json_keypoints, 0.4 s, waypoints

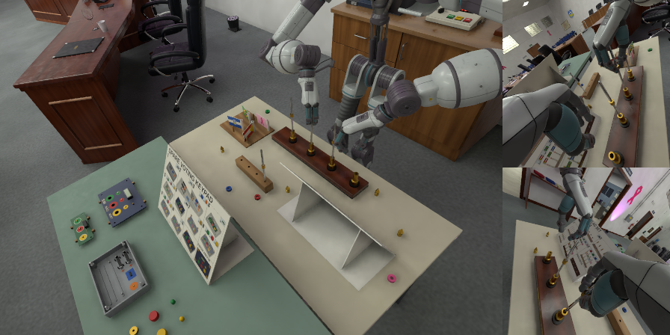R 480 111 230, 5 3 -100, 69 72 6, 2, tips 22 46 153, 34 72 155, 9 66 154. L 497 341 240, 1 0 -100, -72 69 -1, 26, tips 22 -35 153, 34 -81 154, 9 -81 154. Base. Camera 1160 815 1017, -31 -61 -73, -80 58 -14
{"right": {"points": [473.8, 106.9, 349.8, 472.1, 103.0, 229.4, 487.5, 119.0, 230.7], "thumb": [21.8, 46.3, 152.7], "index": [34.2, 72.2, 154.6], "middle": [8.9, 65.6, 153.7]}, "left": {"points": [494.9, 341.3, 359.7, 480.1, 356.8, 239.4, 513.3, 324.8, 240.1], "thumb": [21.8, -34.8, 152.9], "index": [34.0, -81.5, 154.2], "middle": [8.9, -81.2, 153.9]}, "base": [0.0, 0.0, 0.000]}

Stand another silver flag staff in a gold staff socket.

{"right": {"points": [474.2, 107.1, 329.2, 473.3, 104.0, 208.8, 487.1, 118.4, 210.0], "thumb": [24.7, 53.0, 150.7], "index": [32.4, 64.0, 151.8], "middle": [9.1, 66.6, 154.0]}, "left": {"points": [495.0, 341.4, 359.5, 480.1, 357.0, 239.2, 513.5, 324.7, 239.8], "thumb": [21.9, -34.4, 152.9], "index": [34.0, -81.5, 154.1], "middle": [8.9, -81.9, 154.0]}, "base": [0.1, 0.1, 0.000]}
